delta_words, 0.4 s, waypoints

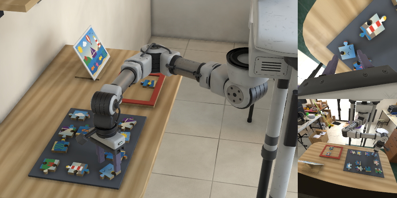R -140 981 1144, 0 100 -1, -75 1 66, 59. Base. Camera 1030, -1 54 84, 100 2 0

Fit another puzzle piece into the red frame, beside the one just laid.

R left 1 down 20 near 1 tipaway 0
